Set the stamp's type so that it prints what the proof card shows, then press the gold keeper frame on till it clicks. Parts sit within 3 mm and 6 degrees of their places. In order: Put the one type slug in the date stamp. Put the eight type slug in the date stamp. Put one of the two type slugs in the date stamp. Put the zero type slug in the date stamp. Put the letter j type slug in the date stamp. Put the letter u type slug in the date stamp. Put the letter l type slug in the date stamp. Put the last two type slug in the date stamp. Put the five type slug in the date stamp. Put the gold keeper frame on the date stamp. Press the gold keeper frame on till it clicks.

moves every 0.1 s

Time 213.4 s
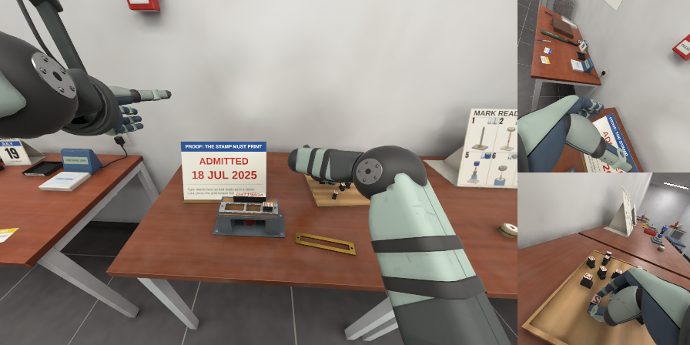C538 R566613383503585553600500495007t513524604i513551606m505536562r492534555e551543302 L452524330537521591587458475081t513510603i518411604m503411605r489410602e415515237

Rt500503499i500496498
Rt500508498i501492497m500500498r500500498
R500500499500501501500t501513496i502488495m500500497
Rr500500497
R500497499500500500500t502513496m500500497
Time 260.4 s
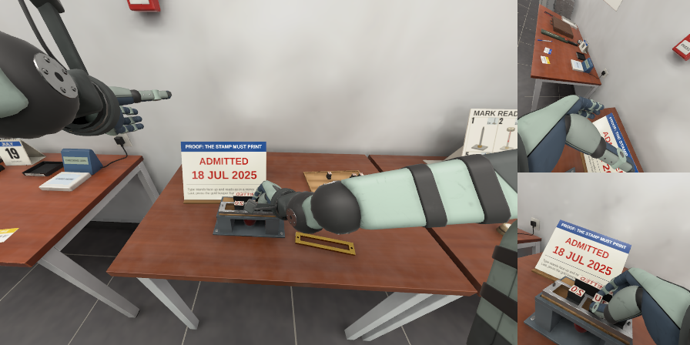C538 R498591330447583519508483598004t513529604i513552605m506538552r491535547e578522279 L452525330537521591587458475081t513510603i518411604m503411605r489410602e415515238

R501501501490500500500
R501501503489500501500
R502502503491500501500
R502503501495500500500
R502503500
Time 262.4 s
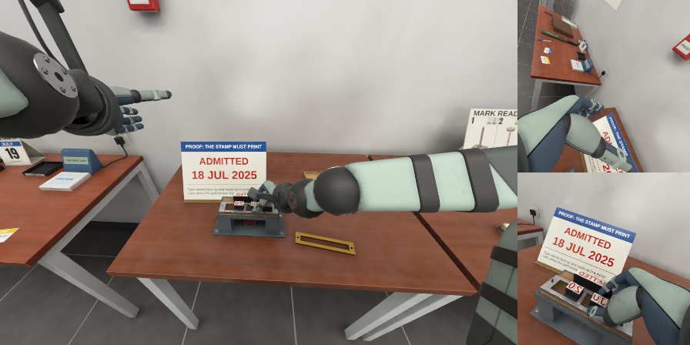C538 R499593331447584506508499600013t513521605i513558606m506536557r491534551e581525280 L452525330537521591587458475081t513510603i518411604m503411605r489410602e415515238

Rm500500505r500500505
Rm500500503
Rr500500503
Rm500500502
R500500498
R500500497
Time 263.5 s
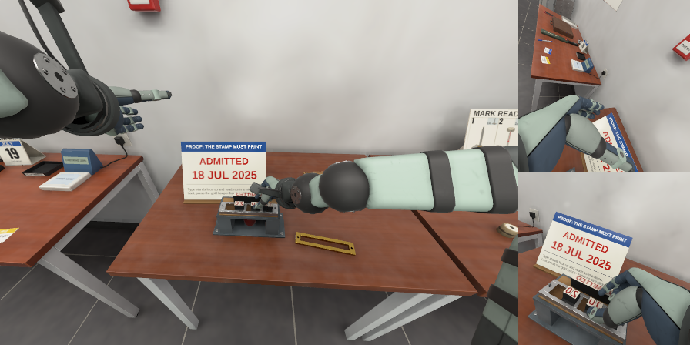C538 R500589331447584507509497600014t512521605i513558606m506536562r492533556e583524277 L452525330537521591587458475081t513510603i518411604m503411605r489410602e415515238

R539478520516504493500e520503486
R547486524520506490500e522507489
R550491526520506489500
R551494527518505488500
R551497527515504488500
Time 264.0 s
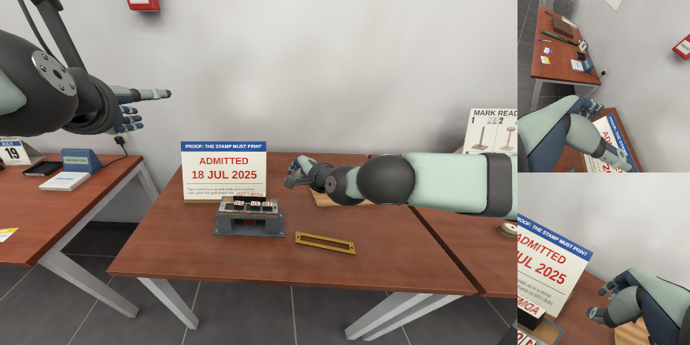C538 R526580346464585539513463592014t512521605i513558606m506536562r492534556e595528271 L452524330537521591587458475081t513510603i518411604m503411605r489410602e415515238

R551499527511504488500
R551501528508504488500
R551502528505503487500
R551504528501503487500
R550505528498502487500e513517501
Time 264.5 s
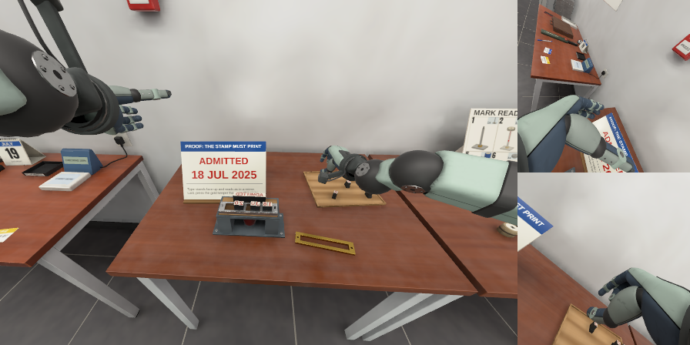C538 R551581361484584552509449586014t512521605i513558606m506536562r492534556e608538269 L452524330537521591587458475081t513510603i518411604m503411605r489410602e415515238

R550506529494502487500
R550508529491502488500
R549509529488502487500
R548512529484502487500
R548514529480502487500
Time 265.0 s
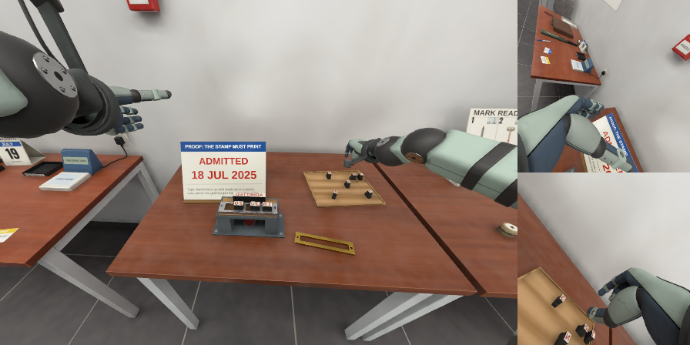C538 R582587379508594534500466594014t512521605i513558606m506536562r492534556e604540275 L452524330537521591587458475081t513510603i518411604m503411605r489410602e415515238

R546518528479502488500
R542522526480502490500
R535524521483502492500
R523521513489501495500
R513515505496501497500
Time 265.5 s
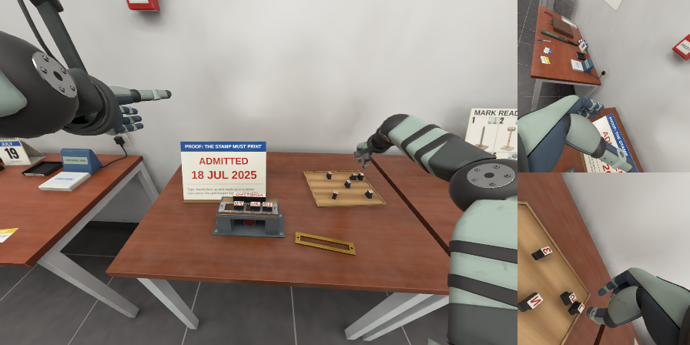C538 R601598389525597502499498600014t512521605i513558606m506536562r492534556e585545295 L452524330537521591587458475081t513510603i518411604m503411605r489410602e415515237

R507509500
R502504499500500500500
R500501499500500500500
R499500500
hold
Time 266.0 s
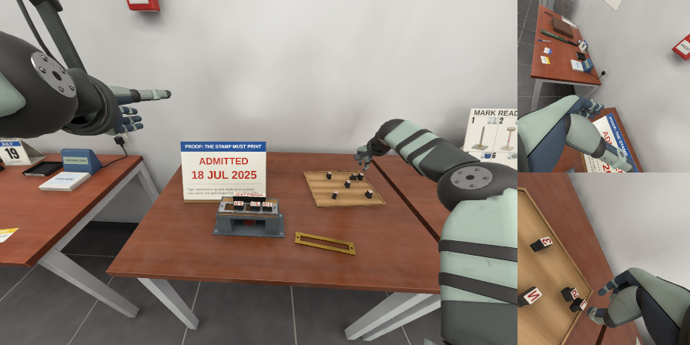C538 R604602390526597500500500600014t512521605i513558606m506536562r492534556e585547297 L452524330537521591587458475081t513510603i518411604m503411605r489410602e415515238

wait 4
R499499498
hold
hold
R500501499
R501505499
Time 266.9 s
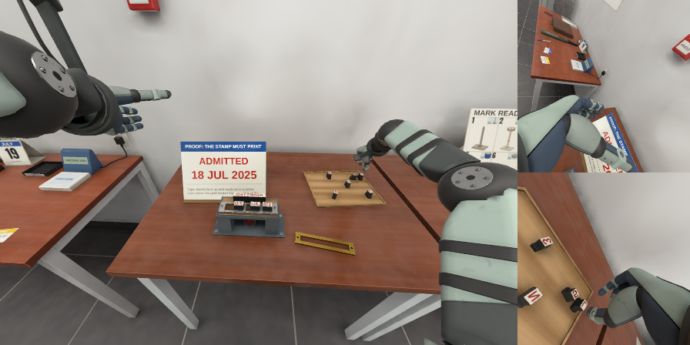C538 R604603391526597500500500600014t512521605i513558606m506536562r492534556e585547297 L452524330537521591587458475081t513510603i518411604m503411605r489410602e415515238

R504512499
R506519499
R504520499
R502517499
R500511499
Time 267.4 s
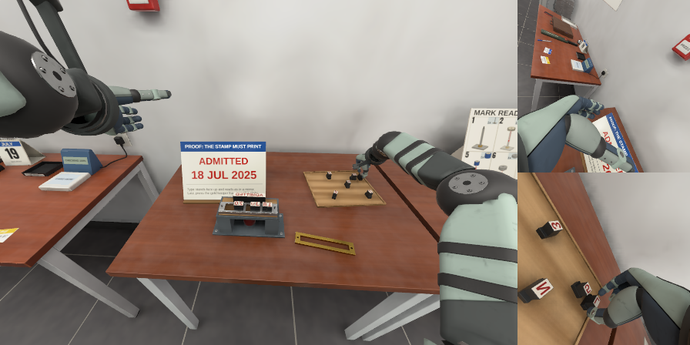C538 R606612391526597500500500600014t512521605i513558606m506536562r492534556e587551297 L452524330537521591587458475081t513510603i518411604m503411605r489410602e415515237

R499505499
R499501499
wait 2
Rt500502500i500497500
Rt500506500i500494500
Ri500494500
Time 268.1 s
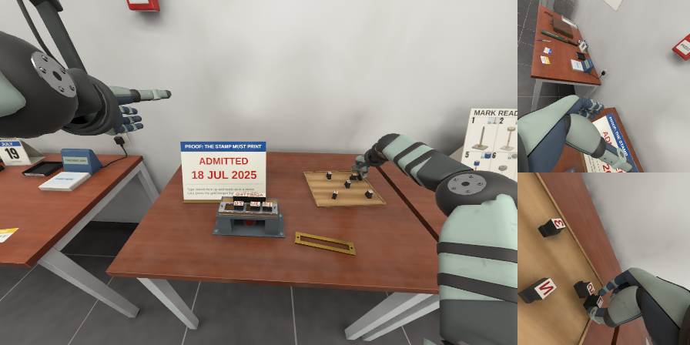C538 R606613391526597500500500600011t513523605i513556606m506536562r492534556e588551298 L452524330537521591587458475081t513510603i518411604m503411605r489410602e415515237

Rt500505500i501493500
Rt500505500i501493500
Rt500501499i500497499
Rt501506498i501493498m500500499r500500499
Rt501511496i502490496m500500497r500500497
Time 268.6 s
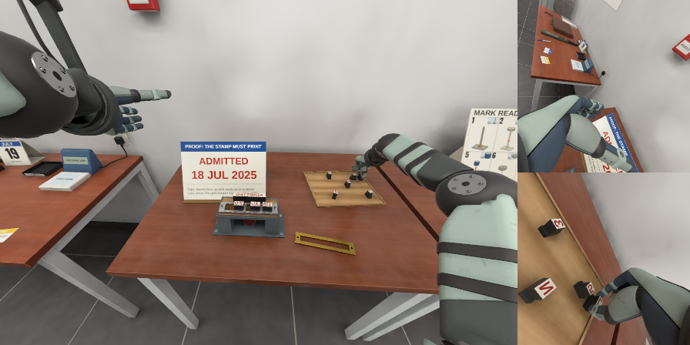C538 R606613391526597500500500600006t512525605i513551606m506537562r492534556e588552298 L452524330537521591587458475081t513510603i518411604m503411605r489410602e415515238

Rt501514496i502488496
R499494499t501513496m500500497
R498488498i502488495m500500497r500500498
R493474495502497500500r500500498
R486463491504492501500m500500497r500500498
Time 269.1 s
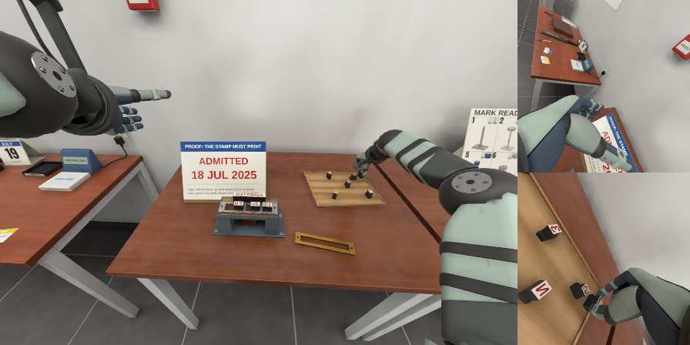C538 R606610390526597500499500600004t512527604i513550605m506537558r492534552e588548296 L452524330537521591587458475081t513510603i518411604m503411605r489410602e415515237

R477463484507482502500
R469471479510472501500m500500497r500500498
R465478477512468500500
R463483478512467499500
R462486478511467496500t502513496i501488496m500501498r500501498
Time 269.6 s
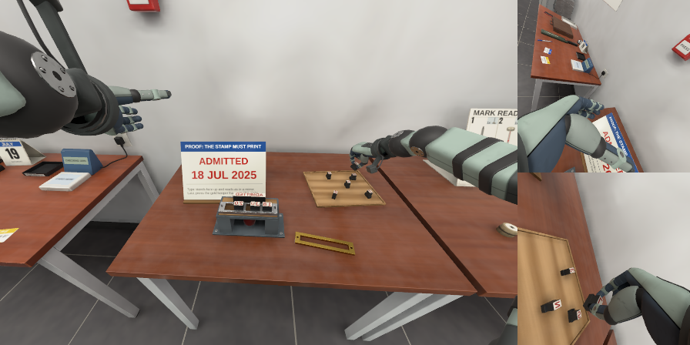C538 R591594382519595526458484589004t512527604i514550605m506537554r492534549e603541278 L452524330537521591587458475081t513510603i518411604m503411605r489410602e415515238

R462488477510467494500
R461489477508467492500
R460489477507467491500
R459490477506467489500r500501499
R458491476505467488500
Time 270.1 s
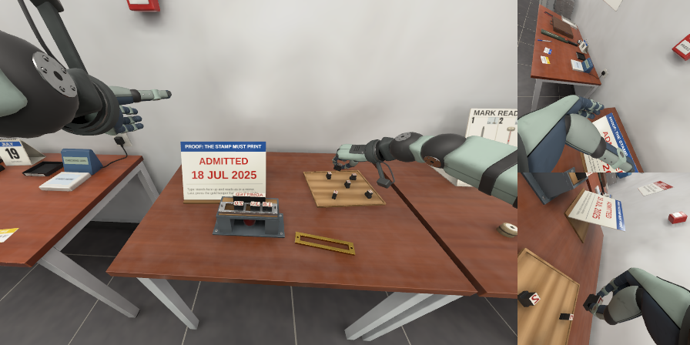C538 R568588370506586550410483539005t513527604i513551605m506538553r492535548e607540270 L452524330537521591587458475081t513510603i518411604m503411605r489410602e415515238

R457492476503468487500
R457492476502468487500
R457492477501468487500
R457493477499468487500
R457494477497468487500
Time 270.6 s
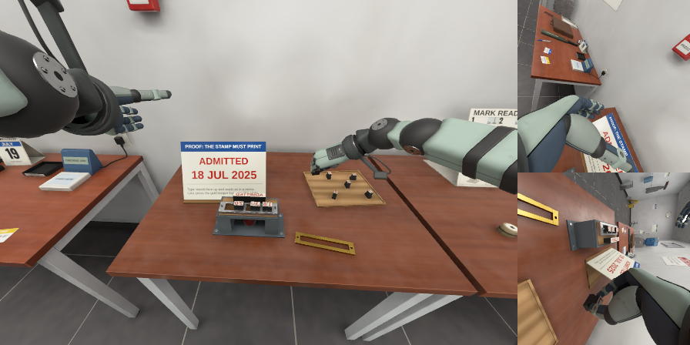C538 R545584358494584553402506480005t513527604i513551605m506538553r492535547e597530273 L452524330537521591587458475081t513510603i518411604m503411605r489410602e415515238

R458495478496468487500
R459495478495468488500
R459496479494468490500
R459497479492467491500
R460498480491467493500
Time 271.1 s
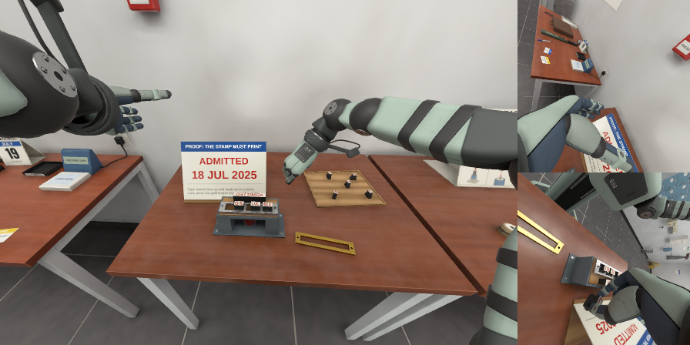C538 R523582346484591538434519427005t513527604i513551605m506538553r492535547e576525283 L452524330537521591587458475081t513510603i518411604m503411605r489410602e415515238

R462498481490467495500
R463499481489468497500
R461501480489469498500
R460503480490472500500
R467505483493481501500
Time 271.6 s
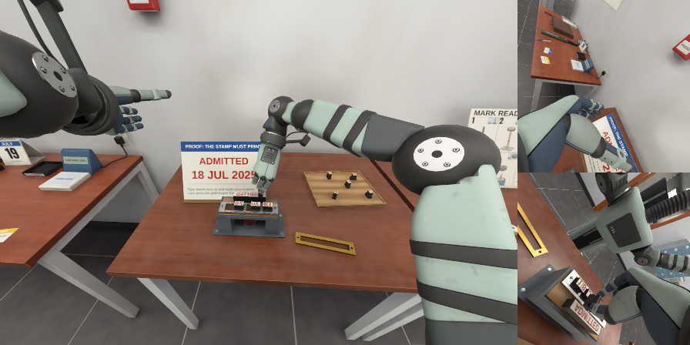C538 R501582334476597507487504401005t513527604i513551605m506538553r492535547e556533295 L452524330537521591587458475081t513510603i518411604m503411605r489410602e415515238

R477505487496491501500e481509507
R488504492498497501500
R495504495
hold
hold
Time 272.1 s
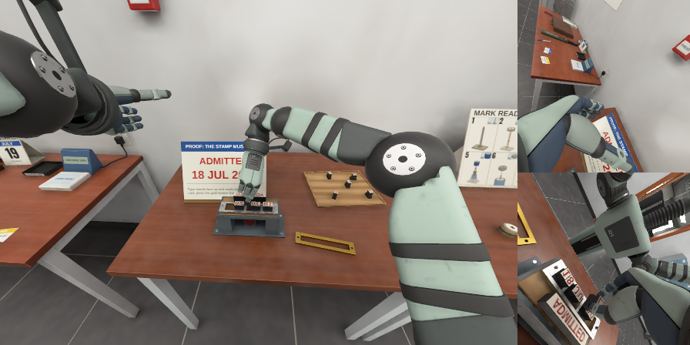C538 R494584331474597501496500400005t513527604i513551605m506538553r492535547e551535297 L452524330537521591587458475081t513510603i518411604m503411605r489410602e415515238

hold
hold
hold
R501500499
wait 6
R501500499
hold
hold
R501499499
hold
R501501499503500500500
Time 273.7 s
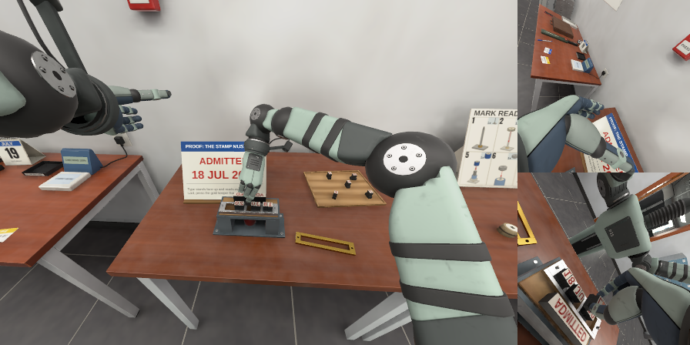C538 R495585331474597501495500400005t513527604i513551605m506538553r492535547e551535297 L452524330537521591587458475081t513510603i518411604m503411605r489410602e415515238

R501503498505499500500
R501504497507499500500
R501505497508500500500
R501505497506500500500
R502505498503500500500
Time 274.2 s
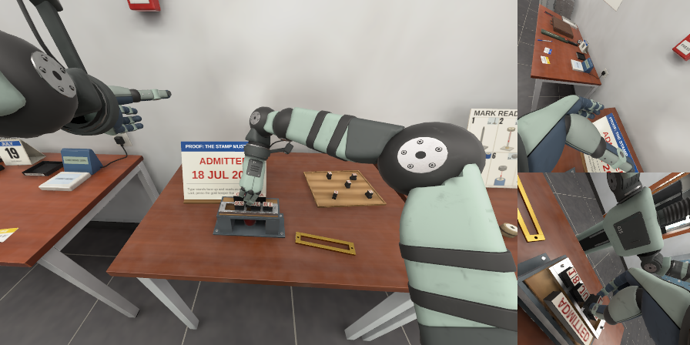C538 R495587330474596512496511401005t513527604i513551605m506538553r492535547e552530293 L452524330537521591587458475081t513510603i518411604m503411605r489410602e415515238

R502504499502500500500
R503505499
R502504498501500500500
R501504498
R500502497
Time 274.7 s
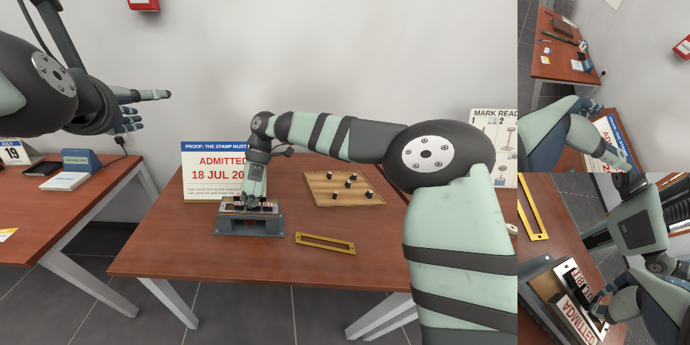C538 R496590330474596514496513401005t513527604i513551605m506538553r492535547e552529292 L452524330537521591587458475081t513510603i518411604m503411605r489410602e415515238

R500501497499500500500
R501501500494500500500
R502502503489500500500
R501503503489500501500
R501503502492500501500
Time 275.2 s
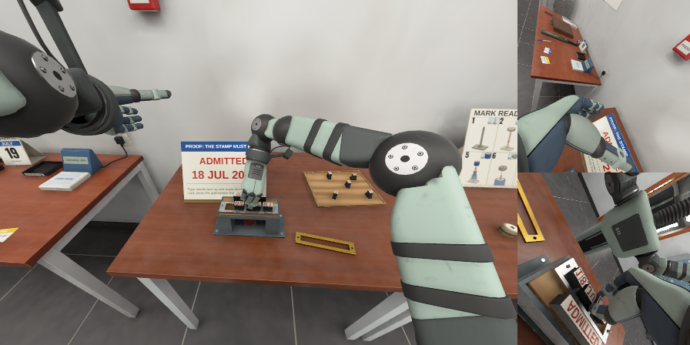C538 R495591330474597502496501400005t513527604i513551605m506538553r492535547e552535297 L452524330537521591587458475081t513510603i518411604m503411605r489410602e415515237

R501503500
R501503499
R501502499
hold
hold
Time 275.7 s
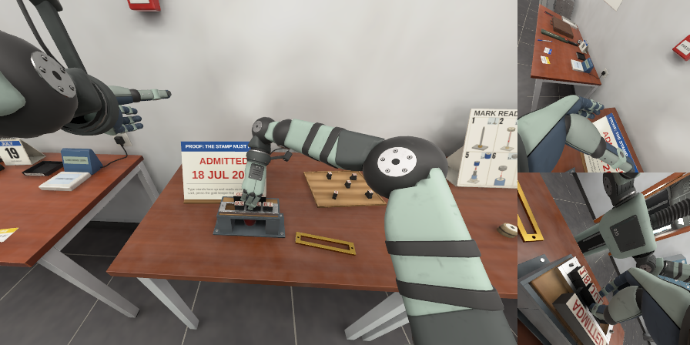C538 R496593331474596499496498400005t513527604i513551605m506538553r492535547e552538299 L452524330537521591587458475081t513510603i518411604m503411605r489410602e415515238

Rt502512496i502488496r500501500
Rt501506499i501494499
Rt500499500i499500500r500499500
Ri500501500r500499500
Rt500499500
Ri500501500
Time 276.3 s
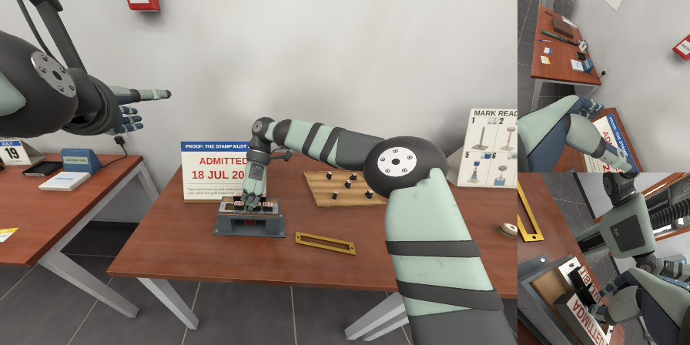C538 R496593331474596499496498400008t512525604i513553606m506538553r492535547e552538299 L452524330537521591587458475081t513510603i518411604m503411605r489410602e415515238

Rt500499500i500501500
Rt501495500i500506500m500500501r500500501
Rt500495500m500499504r500499504
Rm500499503
Rm500499506r500499505
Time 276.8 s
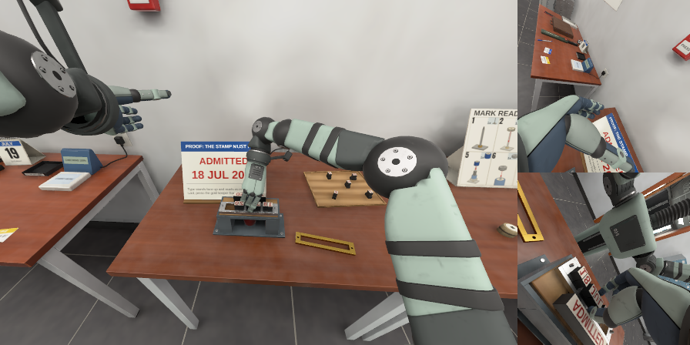C538 R496593331474596499496498400013t513522604i513558606m506537556r492534550e552538299 L452524330537521591587458475081t513510603i518411604m503411605r489410602e415515238

Rm499500506r500499505
Rr500500504
R500500499m500500503r500500503
Rt500498500m500500502
R500500498
R500500497
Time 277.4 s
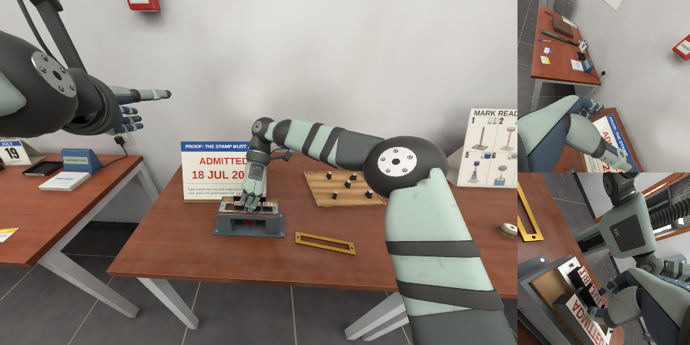C538 R495593331474596499496498400014t513521604i513559606m505536562r492534555e552537299 L452524330537521591587458475081t513510603i518411604m503411605r489410602e415515238

R501497498t500498500
R501492498t500499500
R507485502502506500500t500501500
R516479507505515500500t500501500
R523480509507523501500
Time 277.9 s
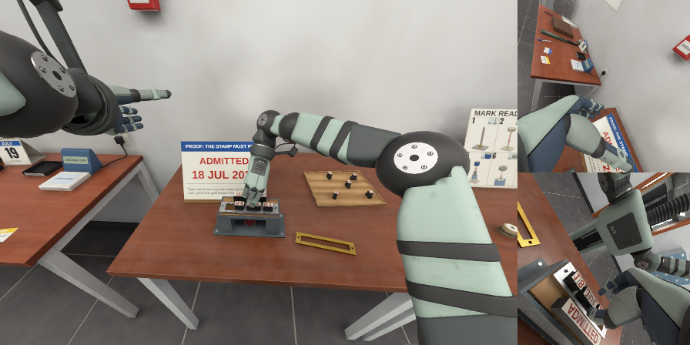C538 R499587332474596505486501401015t513520604i513559606m505536562r492534555e557534296 L452524330537521591587458475081t513510603i518411604m503411605r489410602e415515237

R525488509509529503500
R525494509509533506500
R524496508508534508500
R524497508506533509500e546499479
R524498509505533510500e546505480
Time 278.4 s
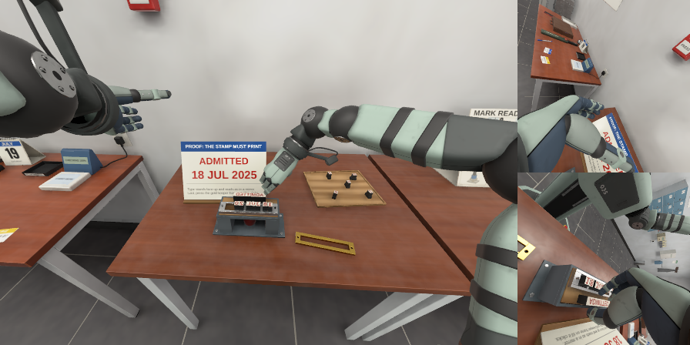C538 R511583338476591534433509427015t513520604i513559606m505536562r492534555e579527284 L452524330537521591587458475081t513510603i518411604m503411605r489410602e415515238

R525499510504533511500e544510480
R525500510503533512500
R524500510501532514500
R524500510500532515500
R525501511499532514500
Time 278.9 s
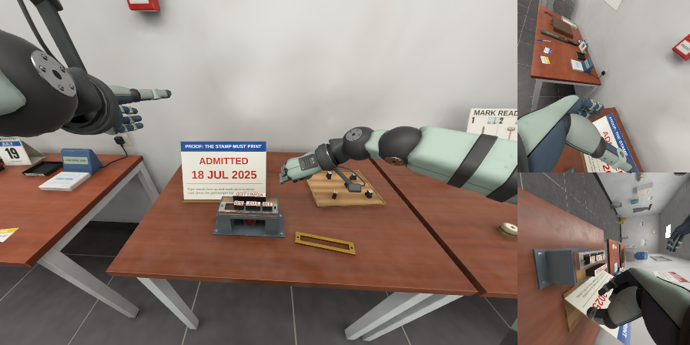C538 R523583344481585549404493474015t513520604i513559606m505536562r492534555e601534273 L452524330537521591587458475081t513510603i518411604m503411605r489410602e415515238

R525502511497532514500
R524502511496531515500
R524503511495531514500
R524503511493532513500
R523504511492532513500
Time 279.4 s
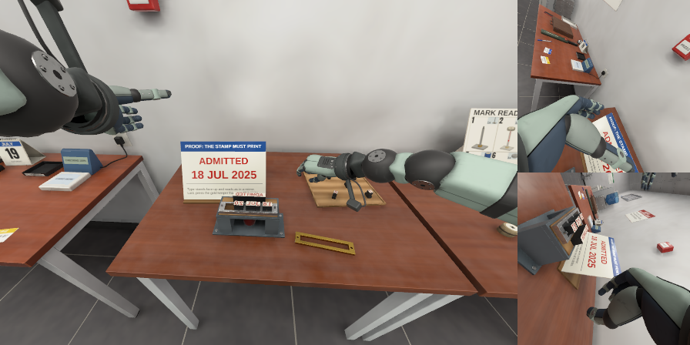C538 R538585352490586551414467539015t513520604i513559606m505536562r492534555e611541267 L452524330537521591587458475081t513510603i518411604m503411605r489410602e415515238

R523503511492532511500
R523504512490532510500
R521505511489532509500e486486507
R521506511489533507500e479482511
R520506511488533504500e471477515
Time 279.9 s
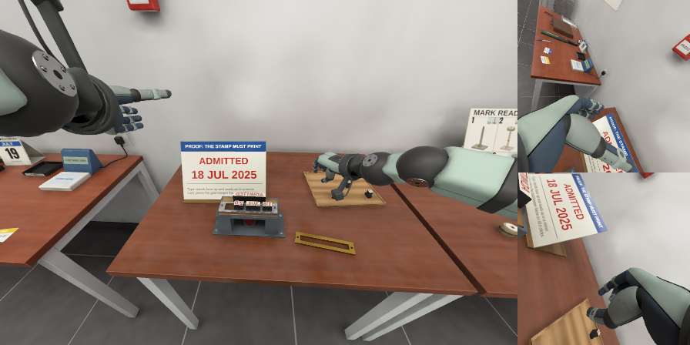C538 R551588358502593536459468585015t513520604i513559606m505536562r492534555e606536268 L452524330537521591587458475081t513510603i518411604m503411605r489410602e415515238

R519506511487533503500e464475519
R519508511487533501500
R519509510487533499500
R518511510487532496500
R518513510487531494500
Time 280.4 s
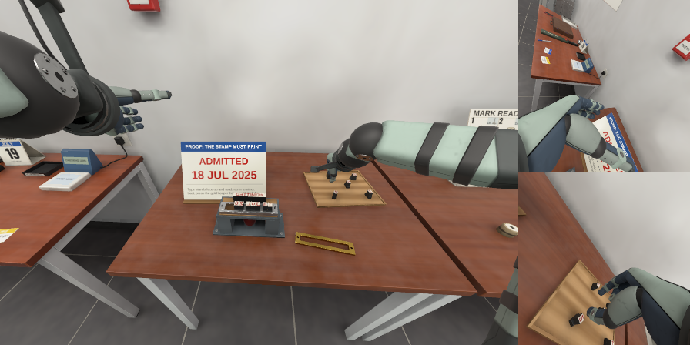C538 R562594363516598507517490598015t513520604i513559606m505536562r492534555e584526280 L452525330537521591587458475081t513510603i518411604m503411605r489410602e415515238

R516516508489525494500
R513518505492518495500
R509515502495510496500
R505509500498504498500
R502504499
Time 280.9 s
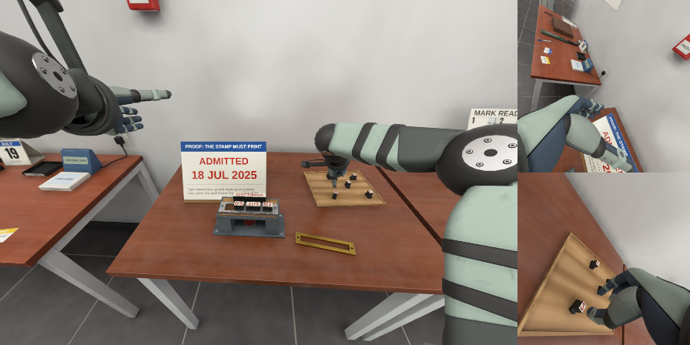C538 R569602365524596488544500590015t513520604i513559606m505536562r492534555e569530291 L452525330537521591587458475081t513510603i518411604m503411605r489410602e415515237

R501501499500500500500
R500500499
hold
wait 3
R500500499
R501502498
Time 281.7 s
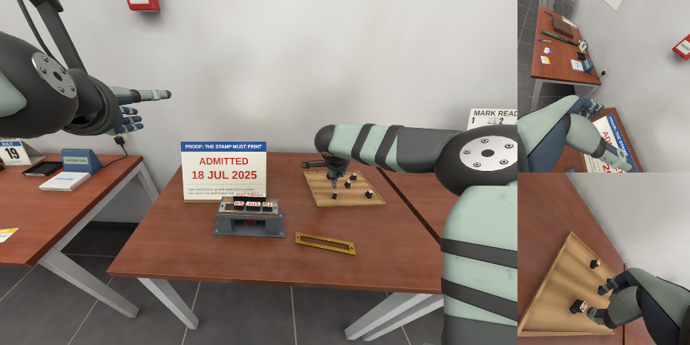C538 R569602366524596488544500590015t513520604i513559606m505536562r492534555e569530291 L452524330537521591587458475081t513510603i518411604m503411605r489410602e415515238

R502505498
R505512497500501500500
R507519496500502500500
R506521496
R503517498
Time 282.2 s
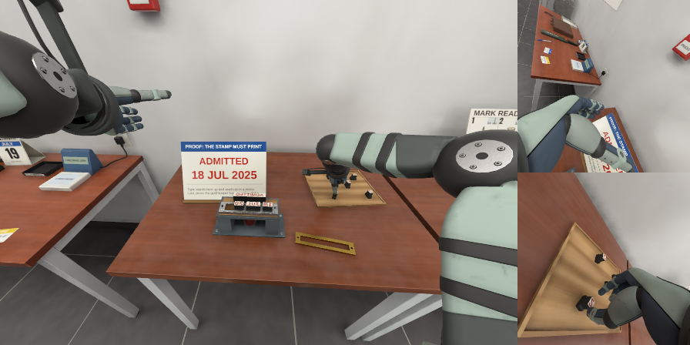C538 R571610364523596488546500589015t513520604i513559606m505536562r492534555e571533293 L452524330537521591587458475081t513510603i518411604m503411605r489410602e415515238

R501512498
R500506499
hold
hold
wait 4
R499499499
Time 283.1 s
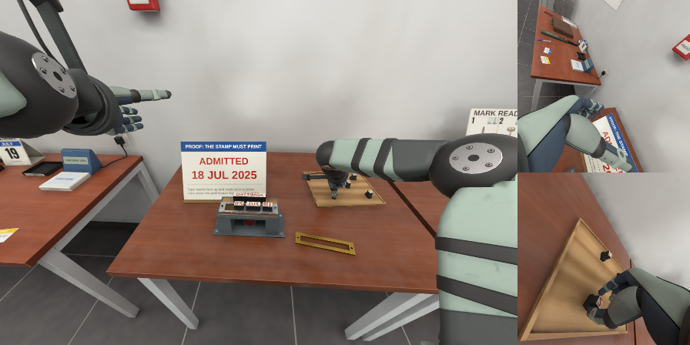C538 R571613364523596488546500589015t513520604i513559606m505536562r492534555e572534294 L452524330537521591587458475081t513510603i518411604m503411605r489410602e415515238

hold
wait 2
Rt500503500i500495499
Rt500504500i500493499
Rt500504500i500494500
Rt500504500i500496500
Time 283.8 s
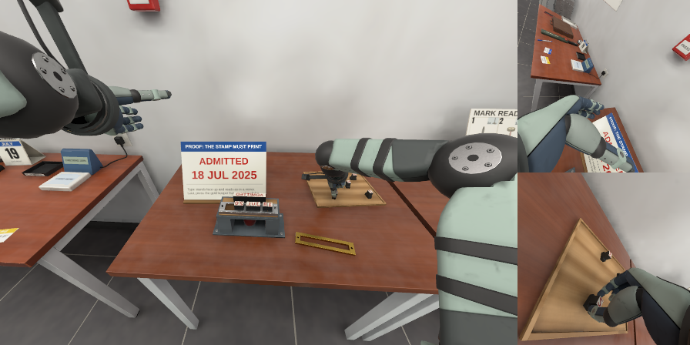C538 R571613364523596488546500589009t513524604i513553605m505536562r492534555e572534294 L452524330537521591587458475081t513510603i518411604m503411605r489410602e415515238

Rt500503500i500496500
Rt500503500i501495500
Rt499500500i500498500
Rt500505498i501495498m500500499r500500499
Rt501510497i501491496m500500497r500500497
Rt502512496i502489496
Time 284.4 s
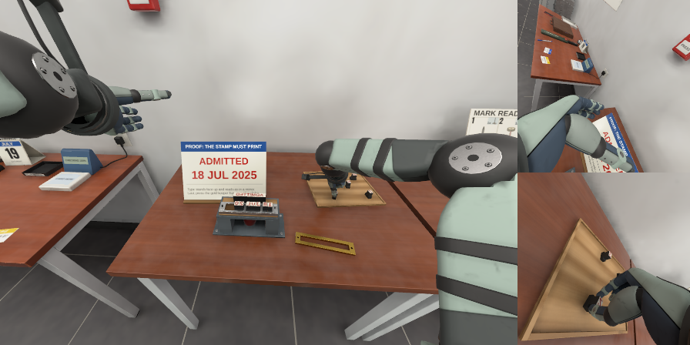C538 R571613364523596488546500589005t513526604i513550605m505537562r492534554e572534294 L452524330537521591587458475081t513510603i518411604m503411605r489410602e415515238

R500497499m500500497
R500492499m500500497r500500498
R498482498502498501500t501511497r500500498
R495468496504493503500m500500497r500500498
R492462493507485505500e528485473
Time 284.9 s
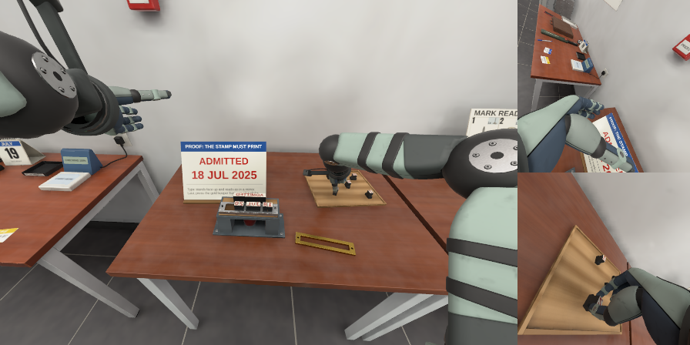C538 R570606364522597491542499591005t513527604i514550605m505537557r492534551e574530289 L452525330537521591587458475081t513510603i518411604m503411605r489410602e415515237

R487467491510476507500m500500497r500500498
R483475490512471507500
R481480490514470505500
R479483489514469503500i501489496m500501498r500501498
R477485489513469501500
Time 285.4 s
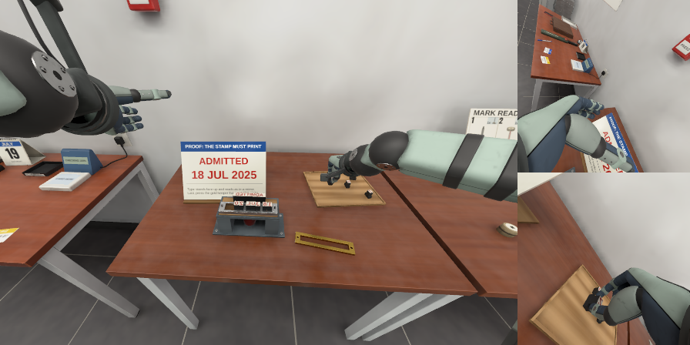C538 R560593360509597521493480598005t513527604i514550605m505537554r492534549e597530273 L452524330537521591587458475081t513510603i518411604m503411605r489410602e415515238

R476486489512469499500
R476488488512468497500e530526487
R475489488512468495500r500501499e528531493
R475489488512469494500e520526497
R474490488511469492500e510515500
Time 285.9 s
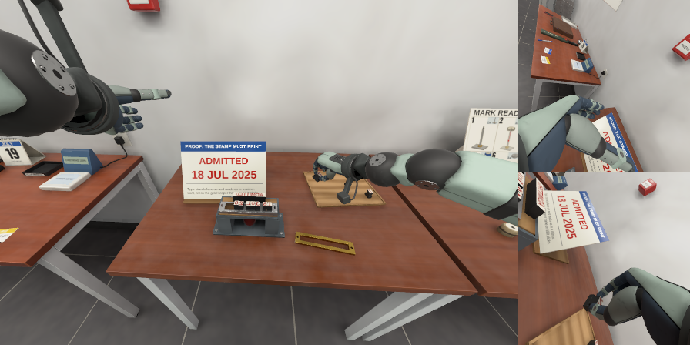C538 R547586355495590543440463571005t513527604i513550605m505538553r492536547e612543266 L452524330537521591587458475081t513510603i518411604m503411605r489410602e415515238

R472491488510469490500
R471492488509469489500
R471492489509469488500
R471493488508470487500
R470494488506470487500
